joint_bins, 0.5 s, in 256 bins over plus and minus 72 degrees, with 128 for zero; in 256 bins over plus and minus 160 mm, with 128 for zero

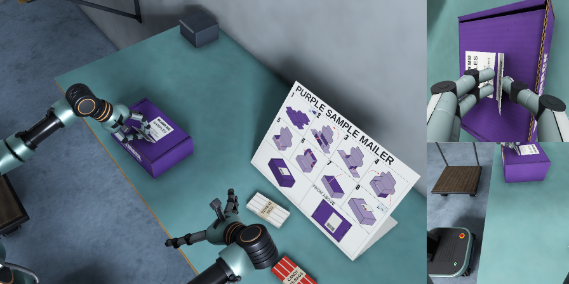R joints 22 14 78 70 -101 5, 522 -143 157, -4 83 -56, 100 6 1, 126, tips 0 -102 126, 12 101 130, -12 102 129. L joints 5 6 103 15 -73 3, 570 230 104, 57 -16 -81, -82 -7 -57, 7, tips 0 12 144, 12 -12 146, -12 -12 147. Torso joints 851. Base. Camera 198 -635 1150, 38 51 -77, 80 -60 0

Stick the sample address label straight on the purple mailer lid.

128 128 129 128 128 128 255 128 128 128 128 128 128 128 128 128 163 127 90 131 85 133 71 128 139 128 128 123 128 128 123 128 128 128 128 128
